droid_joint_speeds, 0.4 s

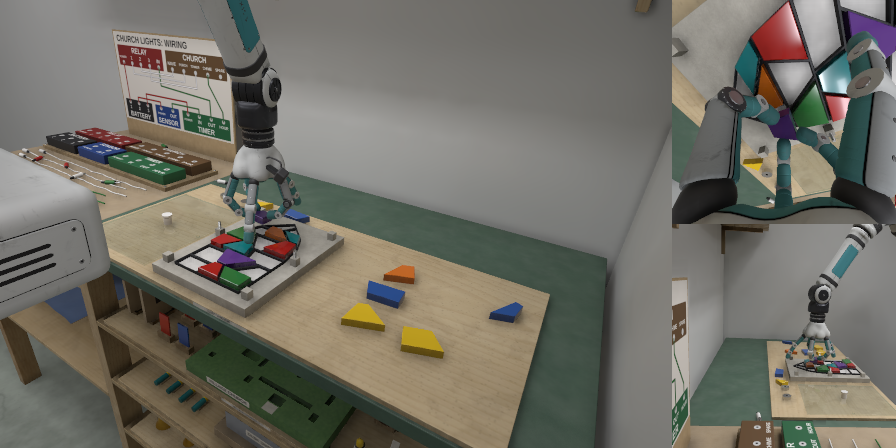R joints -13 44 103 -1 33 -89, 573 121 73, 0 -1 -100, -23 97 -1, 30, tips 0 -22 132, 97 -32 141, 14 18 132, -14 19 133, -98 -32 140. Torso joints 812. Base. Camera 20 -423 438, 75 49 -44, 57 -82 5

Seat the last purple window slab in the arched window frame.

[-0.03, 0.11, -0.09, 0.03, -0.01, -0.22, 0.90, 0.000, 0.000, 0.000, 0.000, 0.000, 0.000, 0.000, 0.000, 0.000, 0.000, 0.000, 0.000, 0.000, 0.000, 0.000, 0.000, 0.000, 0.000, 0.000]
